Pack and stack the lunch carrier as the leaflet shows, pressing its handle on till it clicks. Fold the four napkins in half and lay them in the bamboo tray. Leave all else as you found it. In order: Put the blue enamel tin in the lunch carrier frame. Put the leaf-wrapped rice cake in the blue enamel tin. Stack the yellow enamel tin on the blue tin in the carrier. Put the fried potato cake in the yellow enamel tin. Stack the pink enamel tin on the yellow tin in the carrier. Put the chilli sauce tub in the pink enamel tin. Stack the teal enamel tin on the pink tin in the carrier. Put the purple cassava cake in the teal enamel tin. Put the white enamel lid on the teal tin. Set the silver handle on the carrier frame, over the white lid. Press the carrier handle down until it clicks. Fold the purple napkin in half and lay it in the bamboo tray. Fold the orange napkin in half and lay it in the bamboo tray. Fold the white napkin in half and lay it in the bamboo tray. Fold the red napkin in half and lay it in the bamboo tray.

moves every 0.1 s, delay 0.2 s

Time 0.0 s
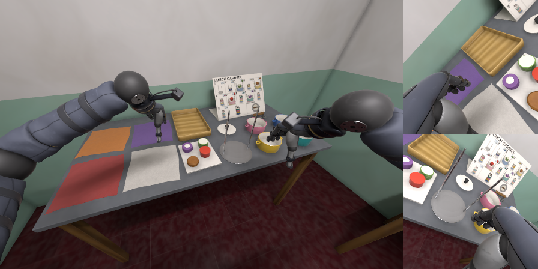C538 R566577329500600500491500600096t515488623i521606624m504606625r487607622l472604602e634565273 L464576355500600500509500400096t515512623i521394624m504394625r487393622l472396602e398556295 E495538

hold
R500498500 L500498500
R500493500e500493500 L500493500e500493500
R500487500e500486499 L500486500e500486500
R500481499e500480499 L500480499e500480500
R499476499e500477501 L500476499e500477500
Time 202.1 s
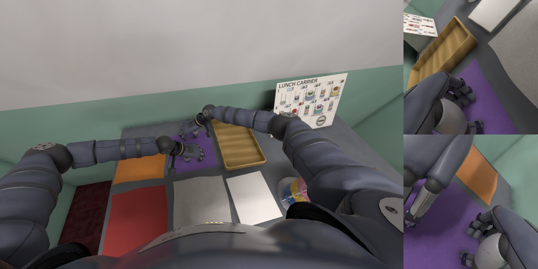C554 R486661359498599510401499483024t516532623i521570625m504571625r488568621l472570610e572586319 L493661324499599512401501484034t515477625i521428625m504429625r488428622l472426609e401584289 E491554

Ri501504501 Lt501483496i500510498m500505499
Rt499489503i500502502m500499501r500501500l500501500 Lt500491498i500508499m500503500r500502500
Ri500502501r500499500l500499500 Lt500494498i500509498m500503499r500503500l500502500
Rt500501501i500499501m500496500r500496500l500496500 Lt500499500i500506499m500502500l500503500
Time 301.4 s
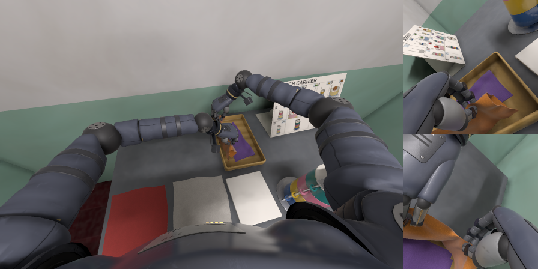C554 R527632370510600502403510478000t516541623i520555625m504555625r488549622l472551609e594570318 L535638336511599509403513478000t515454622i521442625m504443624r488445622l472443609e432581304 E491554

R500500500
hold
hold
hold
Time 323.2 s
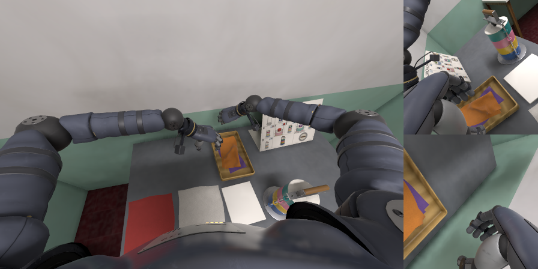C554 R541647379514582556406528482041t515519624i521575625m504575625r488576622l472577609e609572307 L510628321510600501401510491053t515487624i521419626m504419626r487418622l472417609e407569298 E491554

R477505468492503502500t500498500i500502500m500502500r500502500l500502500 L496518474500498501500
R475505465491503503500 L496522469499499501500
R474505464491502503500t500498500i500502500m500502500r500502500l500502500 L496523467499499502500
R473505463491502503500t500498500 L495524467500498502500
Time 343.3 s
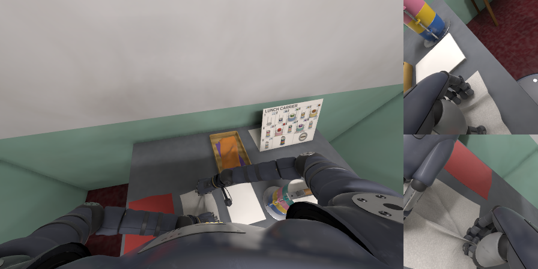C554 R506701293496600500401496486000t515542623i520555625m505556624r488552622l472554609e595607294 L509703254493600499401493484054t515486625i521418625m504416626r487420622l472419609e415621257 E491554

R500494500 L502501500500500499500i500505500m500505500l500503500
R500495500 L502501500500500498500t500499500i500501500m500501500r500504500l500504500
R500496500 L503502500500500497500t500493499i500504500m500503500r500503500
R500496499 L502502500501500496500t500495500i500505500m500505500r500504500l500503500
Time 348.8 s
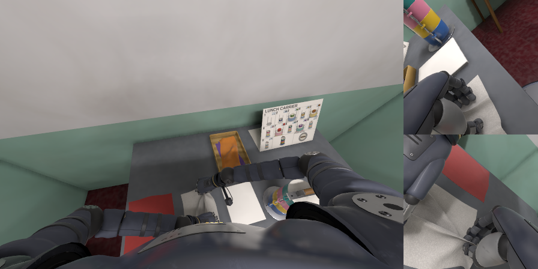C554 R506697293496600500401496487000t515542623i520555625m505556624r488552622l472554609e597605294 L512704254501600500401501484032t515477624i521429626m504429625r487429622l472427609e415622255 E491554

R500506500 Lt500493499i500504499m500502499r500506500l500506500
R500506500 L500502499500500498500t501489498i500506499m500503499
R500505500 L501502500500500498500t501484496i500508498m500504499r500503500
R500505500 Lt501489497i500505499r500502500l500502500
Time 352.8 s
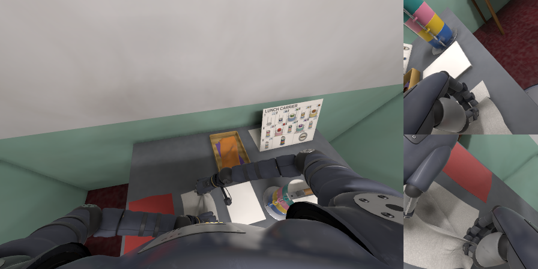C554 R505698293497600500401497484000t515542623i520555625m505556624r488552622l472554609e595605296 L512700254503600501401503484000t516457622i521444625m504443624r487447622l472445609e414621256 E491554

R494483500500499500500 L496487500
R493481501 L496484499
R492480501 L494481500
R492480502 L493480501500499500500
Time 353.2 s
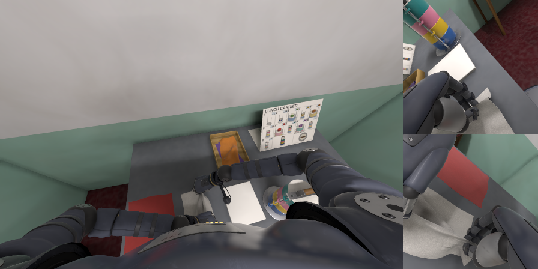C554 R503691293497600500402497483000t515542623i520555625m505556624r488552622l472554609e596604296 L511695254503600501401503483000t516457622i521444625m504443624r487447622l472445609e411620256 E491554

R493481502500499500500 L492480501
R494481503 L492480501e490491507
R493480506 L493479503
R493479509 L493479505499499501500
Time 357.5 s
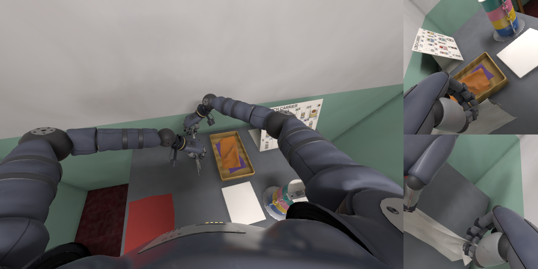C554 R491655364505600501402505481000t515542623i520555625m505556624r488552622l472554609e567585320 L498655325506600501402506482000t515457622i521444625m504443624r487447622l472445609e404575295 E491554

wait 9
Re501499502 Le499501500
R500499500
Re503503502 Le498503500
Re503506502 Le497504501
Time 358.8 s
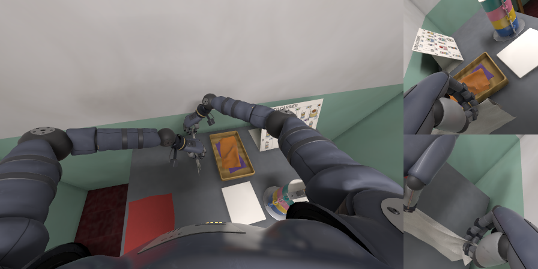C554 R490654364505600501402505481000t515542623i520555625m505556624r488552622l472554609e568584320 L498654325506600501402506482000t515457622i521444625m504443624r487447622l472445609e404575295 E491554

Re504507503 Le497505501
Re504506503 L500498500e496505501
Re505508503 Le496507500
Re505509503 Le496508501
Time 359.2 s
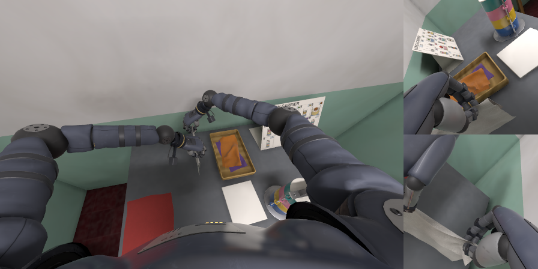C554 R490649364505600502402505481000t515542623i520555625m505556624r488552622l472554609e569581321 L498649325506600501402506482000t515457622i521444625m504443624r487447622l472445609e403571295 E491554

R500499500e504510503 Le496509501
Re504511502 Le496509500
Re504510502 Le497508500
Re503509503 Le497508501
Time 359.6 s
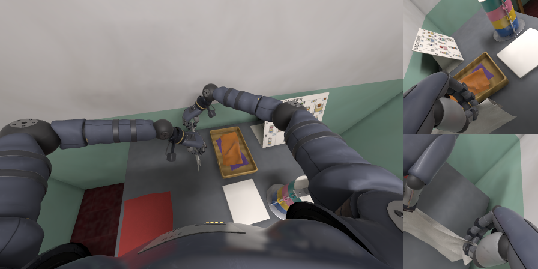C554 R491640364505600501402505481000t515542623i520555625m505556624r488552622l472554609e572577323 L498640325506600501402506482000t515457622i521444625m504443624r487447622l472445609e401567295 E491554

Re503510503 Le497509500
Re503511502 Le497509500
Re502510502 Le497508500
Re502509502 L500500500e498508500
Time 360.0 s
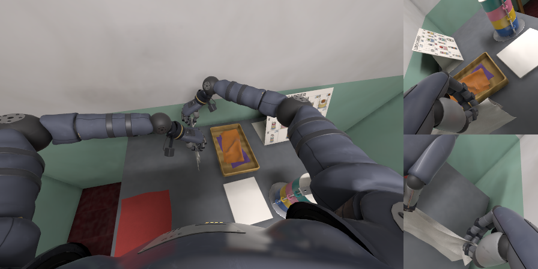C554 R491633364505600502402505481000t515542623i520555625m505556624r488552622l472554609e573573323 L498632325506600501402506482000t515457622i521444625m504443624r487447622l472445609e400562295 E491554

Re502509502 Le498508500
Re502510502 Le498509500
Re501510502 Le498509500
Re501509502 L500500500e498509500
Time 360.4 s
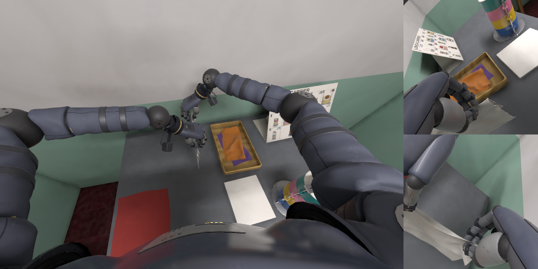C554 R491625364505600501402505481000t515542623i520555625m505556624r488552622l472554609e574569324 L498625325506600501402506482000t515457622i521444625m504443624r487447622l472445609e399558295 E491554

R500500500e501509502 Le498509500
Re501509502 Le499508500
L500500500
R500500500e500504500 Le500504500
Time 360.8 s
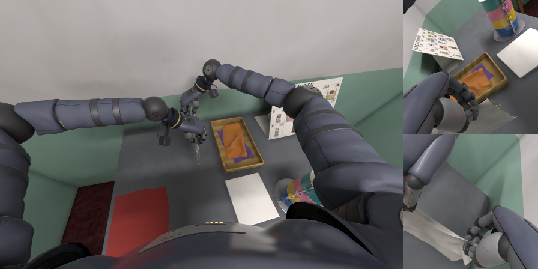C554 R491617364505600501402505481000t515542623i520555625m505556624r488552622l472554609e575565325 L498616325506600501402506482000t515457622i521444625m504443624r487447622l472445609e398554295 E491554

Re500503500
R500502499
hold
hold
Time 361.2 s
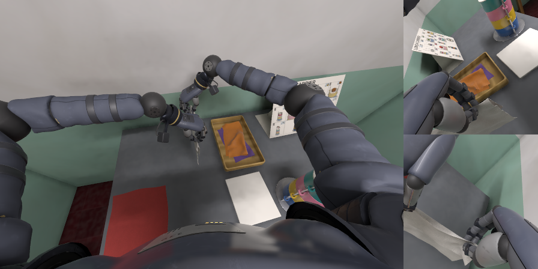C554 R491614364505600501402505481000t515542623i520555625m505556624r488552622l472554609e575564325 L498613325506600501402506482000t515457622i521444625m504443624r487447622l472445609e398553295 E491554

hold
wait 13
R503500500 L504500500
R508500501500500499500 L509500502
R515500503 L516500504500500499500
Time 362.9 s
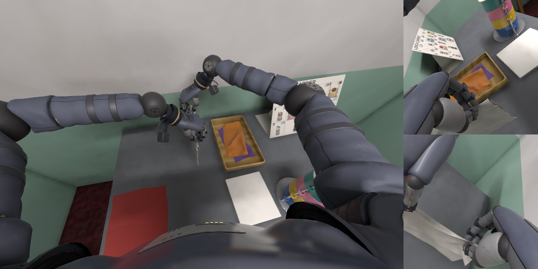C554 R491614364505600501402505481000t515542623i520555625m505556624r488552622l472554609e575564325 L498613325506600501402506482000t515457622i521444625m504443624r487447622l472445609e398553295 E491554

R521500505501500498500 L522499505501500498500
R525501505501500498500 L526499505
R527500505501500498500 L527499505501499498500
R527500505501500498500 L528499506501499498500e522499512
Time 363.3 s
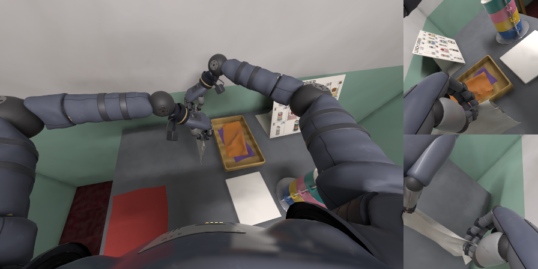C554 R498614365507600502402507481000t515542623i520555625m505556624r488552622l472554609e579564324 L505613327507600502402508482000t515457622i521444625m504443624r487447622l472445609e403553298 E491554

R526500506502500498500 L528498506502500498500e524498512
R526501506501500498500 L527498506502500498500e522501510
R526501506501500498500 L527499506501500498500e522503509
R526500505501500498500 L527499506501500498500e524501509
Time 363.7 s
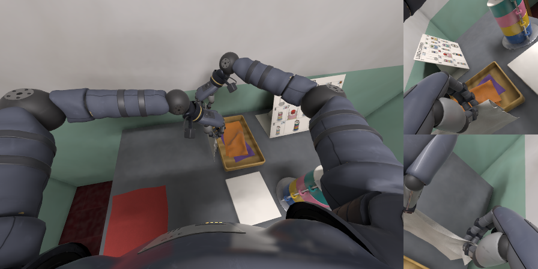C554 R510613368510599505402510482000t515542623i520555625m505556624r488552622l472554609e586563322 L518612330510599504402510482000t515457622i521444625m504443624r487447622l472445609e412553304 E491554

R526501505501500498500 L527499506501500498500
R526500505501500498500 L526499506501500498500
R525500505501500498500e512494495 L525499505501499498500
R523501505501500498500i500492497 L523500504501499498500
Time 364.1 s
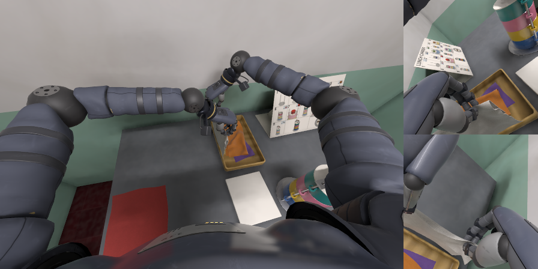C554 R521614371512599506403513482000t515542623i520555625m505556624r488552622l472554609e592563320 L530612332513599504403513482000t515457622i521444625m504443624r487447622l472445609e423554307 E491554

R520500504501500498500 L520500504501500498500
R519501503501500498500 L519500504501500498500
R519501504501499498500 L519500504501500498500
R519501504500499498500 L520501503501500498500
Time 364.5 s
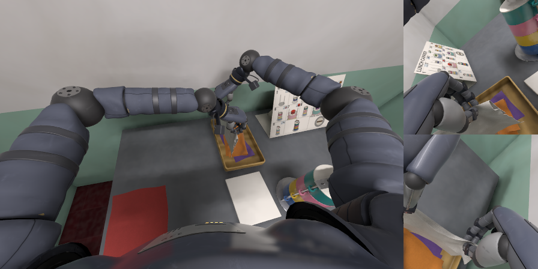C554 R531614373515599507403516482000t515542623i521555625m505556624r488552622l472554609e597561318 L539612335515599505403516481000t515457622i521444625m504443624r487447622l472445609e431556309 E491554

R519501503500500498500 L520501503501500498500
R519501503500500498500 L520501504501500498500
R519501503500500498500 L519501504501499498500
R518501503500500498500 L519501503500499498500e516514499
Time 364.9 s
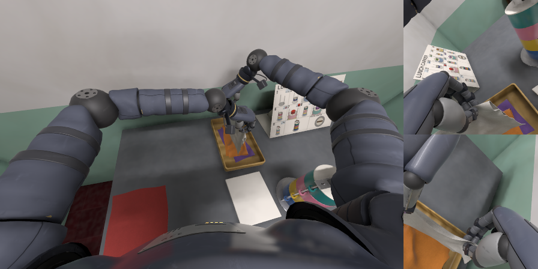C554 R539615374518598508404519481000t515542622i521555625m505556624r488552622l472554609e600561316 L548612336518598506404519481000t515457622i521444625m504443624r487447622l472445609e439558310 E491554

R518501504501500498500 L520500503500500498500e516521497
R519501504501500498500 L520500504501500498500e516521496
R519501503 L519501504501500498500
R519501503500500498500 L519502503500500498500
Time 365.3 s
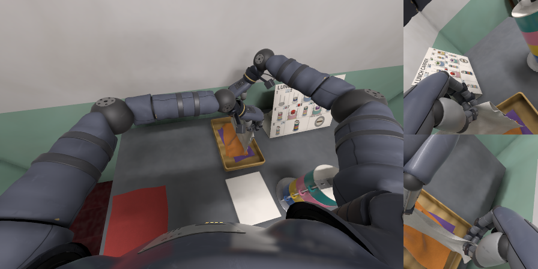C554 R548616376520597509404522481000t515542622i521555625m505556624r488552622l472554609e603561314 L557613338520598507404521481000t515457622i521444625m504443624r487447622l472445609e447564310 E491554

R518502503500500498500 L518502503501500498500
R515504503 L512505502
R511506502500500499500 L506508502
R506508501 L502510501500499499500
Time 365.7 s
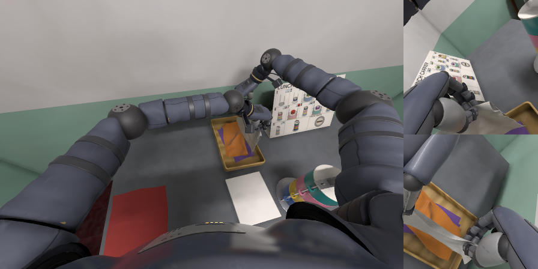C554 R556616377523597509405524481000t515542622i521555625m505556624r488552622l472554609e605561313 L565614339523597508405524481000t515457622i521444625m504443624r487447622l472445609e454568309 E491554

R502510500 L499511500
R499510500 L496511499
R496510499e499501500 L495511499
R494510499 L493510498
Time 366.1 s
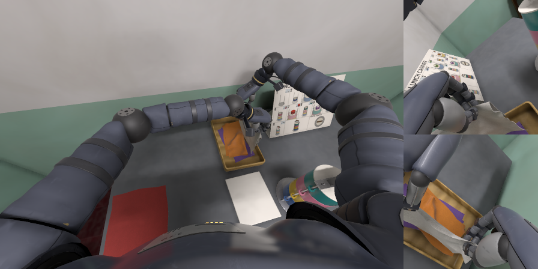C554 R558620378523597509405525481000t515542622i521555625m505556624r488552622l472554609e605562312 L566618340524597508405525480000t515457622i521444625m504443624r487447622l472445609e456571308 E491554

R493509499 L492510497
R492509498 L491509498500501500500
R492509498 L490509499500501501500
R491509498 L490509498
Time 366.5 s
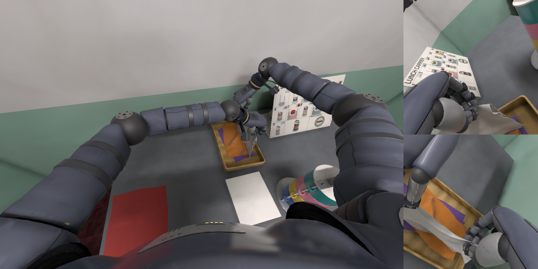C554 R556625377523597509405525481000t515542622i521555625m505556624r488552622l472554609e604563313 L563623339524597508405525480000t515457622i521444625m504443624r487447622l472445609e453574308 E491554

R490509498500500501500 L490509498500500501500e492514496
R489509498500500502500 L489509498500501502500
R489509498500501502500 L489509497499501502500
R490509498500501502500 L488509498
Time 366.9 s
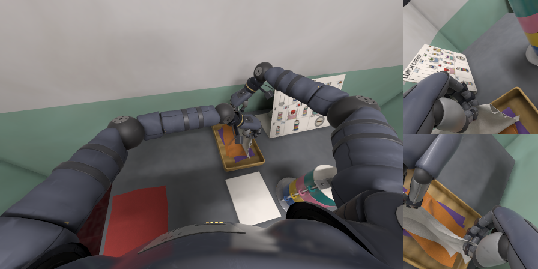C554 R552629377523597509405524481000t515542622i521555625m505556624r488552622l472554609e603565313 L558627338522597508405523481000t515457622i521444625m504443624r487447622l472445609e450577307 E491554

R491509498 L489510498500501501500
R490509498500501502500 L489509498500501502500
R489509497 L489509497
R489509497500501501500 L488509497500501501500
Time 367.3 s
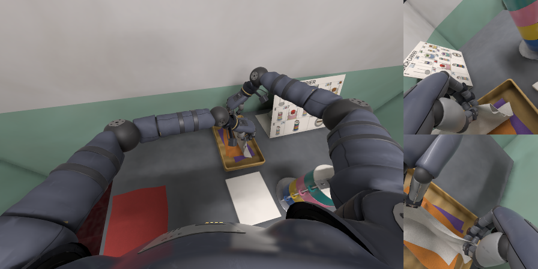C554 R548633376520598508404522482000t515542622i521555625m505556624r488552622l472554609e601568314 L553631337520598507404521483000t515457622i521444625m504443624r487447622l472445609e446580306 E491554

R489509498500501501500 L488508498500501501500
R490509498500501501500 L488508498499501501500
R490509498500501501500 L488508497499501501500
R489509498500501501500 L488508498500501501500
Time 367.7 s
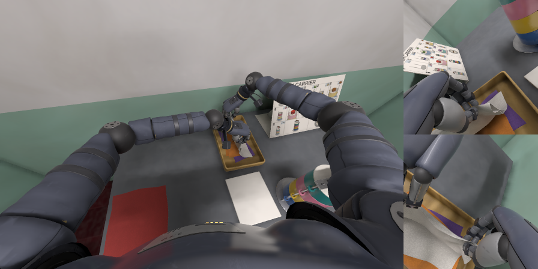C554 R543637375519598508403520484000t515542622i521555625m505556624r488552622l472554609e600570314 L548635336518598506403519483000t515457622i521444625m504443624r487447622l472445609e442581305 E491554

R490508498500501501500 L489507498500501501500
R492507498500501501500e497501502 L490507498500501501500
R493505498500501501500 L492505498
R496503499 L496503499
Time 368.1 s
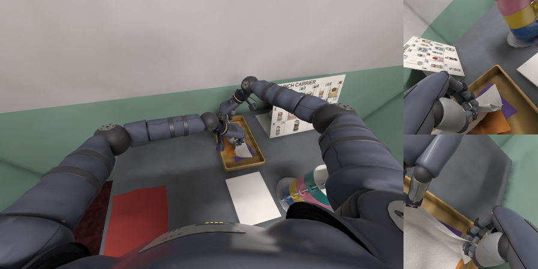C554 R538641374517598507403518485000t515542622i521555625m505556624r488552622l472554609e598573315 L543638335517598506403518485000t515457622i521444625m504443624r487447622l472445609e438583304 E491554

hold
hold
hold
R502499500 L503499500
R505499501500499499500 L507499501500500499500
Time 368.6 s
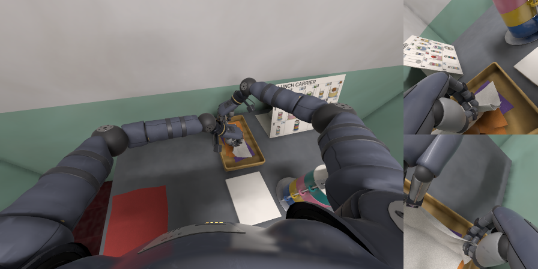C554 R537642374517598507403518486000t515542622i521555625m505556624r488552622l472554609e597573315 L542639335517598506403517485000t515457622i521444625m504443624r487447622l472445609e436583304 E491554

R509499502500499498500 L511499502500499498500
R511499502501499497500 L514500502501498497500e510500501
R512499502501498497500 L514499502501498497500
R511499502500498497500 L513499503
